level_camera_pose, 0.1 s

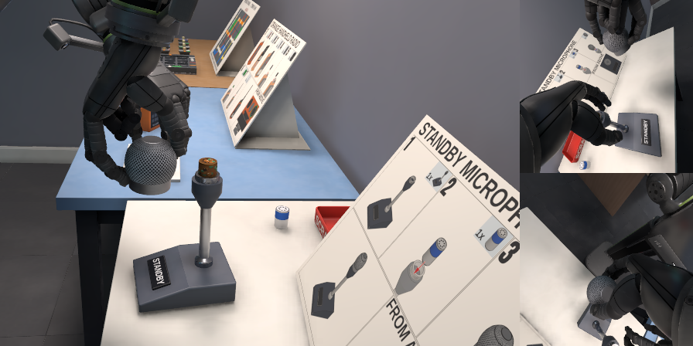R -94 195 467, 42 90 11, -87 44 -23, 45, tips 12 10 104, 20 69 105, 5 68 106, -8 36 47, -18 35 42. L -116 237 609, 2 100 0, -80 2 59, 44, tips 13 -11 105, 20 -67 105, 5 -68 105, -8 -33 56, -18 -33 50. Base. Camera 448, 3 40 92, 100 -8 0
R477549367542590511413544477045t500500500i500500500m500500500r500500500l500500500 L471559402502600500420502559044t500500500i500500500m500500500r500500500l500500500 B500500500

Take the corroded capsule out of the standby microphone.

R477549367542590511413544477030t501511499i499494500m500496499 L480556404500600500424500565044t500501500
